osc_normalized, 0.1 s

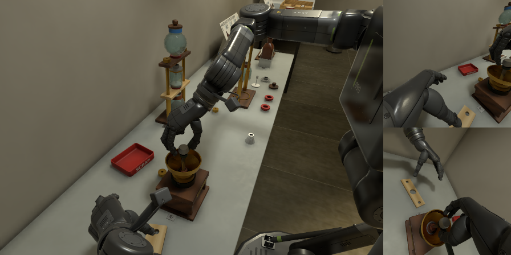R 457 49 210, -1 0 -100, 83 55 -1, 40, tips 15 19 125, 24 74 126, 6 74 125, -10 40 66, -22 39 60. L 518 253 162, -5 -56 -83, -92 34 -17, 96, tips 15 12 123, 21 -106 124, 4 -106 125, -13 -107 122, -28 -104 102. Base. Camera 311 547 650, 20 -79 -58, -96 -26 2

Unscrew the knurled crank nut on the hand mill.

[0.002, 0.003, 0.000, 0.002, 0.012, -0.341, 0.18, 0.000, 0.000, 0.000, 0.000, 0.000, 0.000, 0.000, 0.000, 0.000, 0.000, 0.000, 0.000, 0.000, 0.000, 0.000, 0.000, 0.000, 0.000, 0.000, 0.000, 0.000, -1.00, 0.000, 0.000, 0.000, 0.000, 0.000, 0.000, 0.000, 0.000, 0.000, 0.000, 0.000, 0.000, 0.000, 0.000, 0.000, 0.000, 0.000, 0.000]
